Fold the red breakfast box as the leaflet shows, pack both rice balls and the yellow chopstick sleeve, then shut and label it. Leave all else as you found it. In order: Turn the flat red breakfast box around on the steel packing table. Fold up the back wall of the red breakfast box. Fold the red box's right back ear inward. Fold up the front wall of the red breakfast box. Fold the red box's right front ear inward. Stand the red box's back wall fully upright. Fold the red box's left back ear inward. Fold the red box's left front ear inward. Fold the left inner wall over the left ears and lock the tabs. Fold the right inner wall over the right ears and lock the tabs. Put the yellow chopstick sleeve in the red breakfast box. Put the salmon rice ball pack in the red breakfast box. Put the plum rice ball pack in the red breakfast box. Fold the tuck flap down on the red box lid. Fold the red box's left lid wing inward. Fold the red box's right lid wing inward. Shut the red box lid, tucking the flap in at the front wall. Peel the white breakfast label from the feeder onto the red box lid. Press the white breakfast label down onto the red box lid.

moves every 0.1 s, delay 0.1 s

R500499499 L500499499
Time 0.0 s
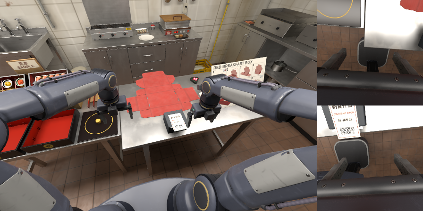C548 R552631337500600500597500524110e576539270 L456627338500600500597500524110e434540268

B500498500
B500492500
B499484500
B499475501
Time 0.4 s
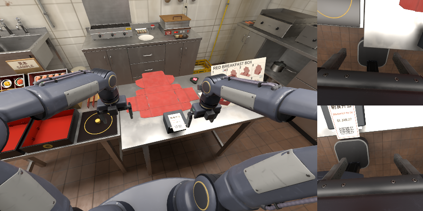C548 R553631337500600500597500524110e577539270 L456627338500600500597500524110e435540269

B499467501
R501500499 B499459501
B498453500
B498447501
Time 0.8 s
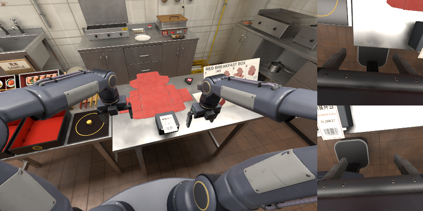C548 R552631337500600500597500524110e576539270 L456627338500600500597500524110e434540268

B498440501
B498435501
B497431501
B497429502
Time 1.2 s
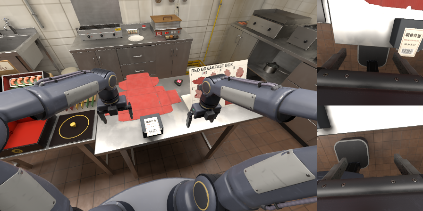C548 R552631337500600500597500524110e576539270 L456627338500600500597500524110e434540268

B497426502
B498423501
B498424501
L500500499 B498425501
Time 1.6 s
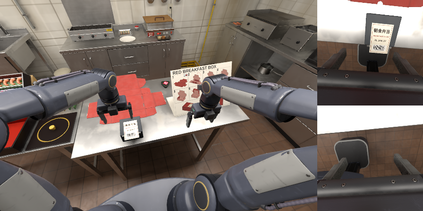C548 R552631337500600500597500524110e576539270 L456627338500600500597500524110e434540268

B497428502
B497430501
B497434501
B498436501
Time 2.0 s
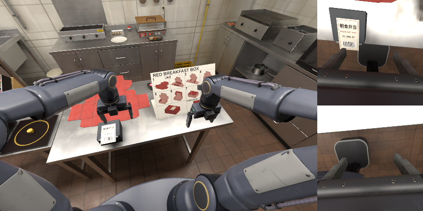C548 R552631337500600500597500524110e576539270 L456627338500600500597500524110e434540268

B498441501
B498449501
B498454501
B499462501
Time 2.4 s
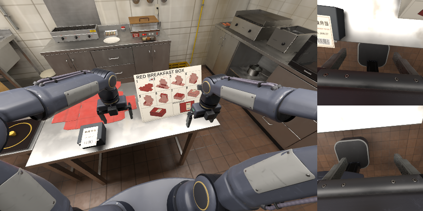C548 R552631337500600500597500524110e575539270 L456627338500600500597500524110e433540268

B499471500
B499479500
B500486500
hold
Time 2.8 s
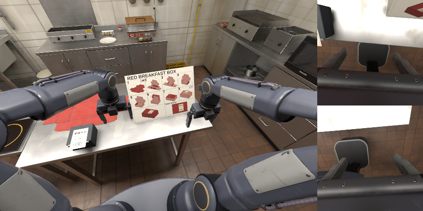C548 R552631337500600500597500524110e575539270 L455627338500600500597500524110e433540268

hold
hold
hold
hold
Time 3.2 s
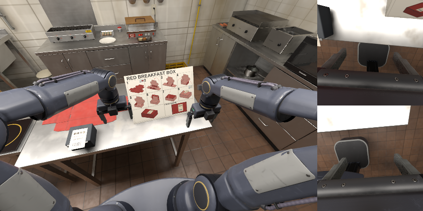C548 R552631337500600500597500524110e576539270 L456627338500600500597500524110e434540268

hold
hold
hold
B500499501
B499495503
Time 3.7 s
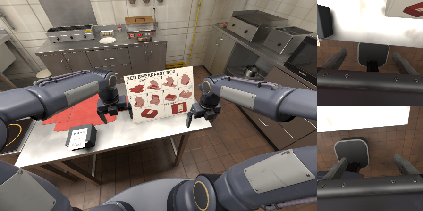C548 R552631337500600500597500524110e576539270 L456627338500600500597500524110e434540268

B497490506
B496484509
B495480512
B493474515
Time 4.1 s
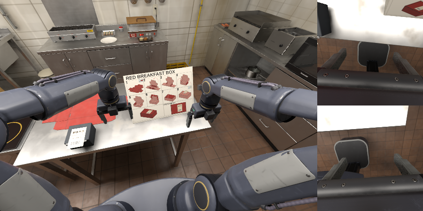C548 R552631337500600500597500524110e576539270 L456627338500600500597500524110e434540268

B492469518
B491464522
B490460525
B489456526
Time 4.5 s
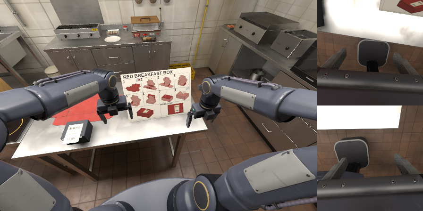C548 R552631337500600500597500524110e576539270 L456627338500600500597500524110e434540268

B488451529
B488448531
B487444534
B486440536
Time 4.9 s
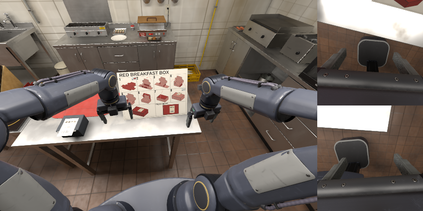C548 R552631337500600500597500524110e576539270 L456627338500600500597500524110e434540268

B485436538
B485433539
B484431540
B483428543
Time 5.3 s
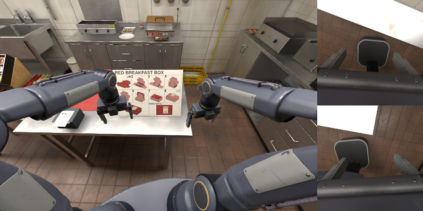C548 R552631337500600500597500524110e576539270 L456627338500600500597500524110e434540269

B483427544
B483424546
B483424545
B483422546
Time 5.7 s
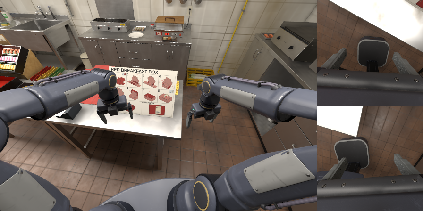C548 R552631337500600500597500524110e576539270 L456627338500600500597500524110e434540269

B483423545
B483422546
B482423546
B482422547
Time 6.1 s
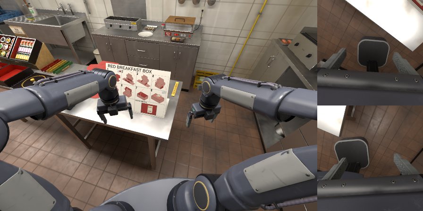C548 R552631337500600500597500524110e576539270 L456627338500600500597500524110e434540269

B483423546
B483424545
B484427543
B484429542
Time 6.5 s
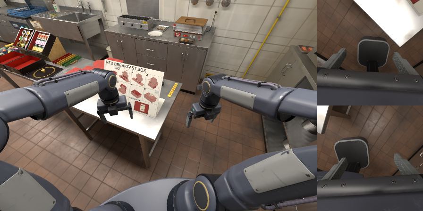C548 R552631337500600500597500524110e575539270 L456627338500600500597500524110e433540269

B484431542
B485435539
B485436538
B486440535
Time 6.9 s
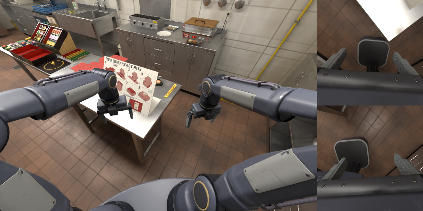C548 R552631337500600500597500524110e576539270 L456627338500600500597500524110e434540269

B487445533
B488448532
B489453528
B489456526
